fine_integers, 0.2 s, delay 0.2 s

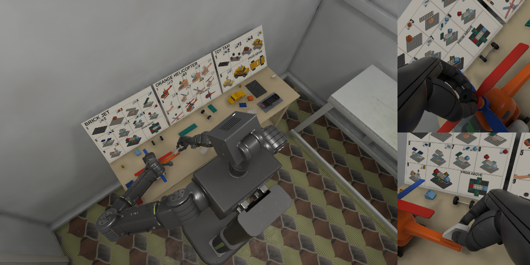R 419 12 113, 0 64 -77, 100 1 0, 0, tips 14 29 104, 14 46 105, 6 38 52, -9 36 47, -18 35 43. L 420 171 148, 3 2 -100, -98 19 -3, 18, tips 13 -24 104, 20 -54 105, 5 -55 105, -8 -33 52, -17 -33 47. Base. Camera -81 292 1404, 35 -30 -89, -61 -79 2
41854,1195,11345,-18087,-18261,-6601,11,1350,2907,10393,1362,4581,10533,554,3774,5242,-894,3590,4705,-1847,3533,4252,42004,17129,14846,-19782,23975,-80,1822,1319,-2374,10405,1985,-5407,10490,459,-5505,10507,-847,-3324,5173,-1745,-3312,4654,0,0,0

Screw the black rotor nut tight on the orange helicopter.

41849,1225,11341,-18090,-18262,-6594,32,1481,4069,10005,1536,3546,10131,553,3777,5236,-913,3614,4701,-1817,3534,4247,41727,17209,14767,-6542,30368,172,302,1411,-4382,9701,1883,-4459,10176,524,-4485,10096,-841,-3411,4865,-1785,-3417,4348,2,-8,-1
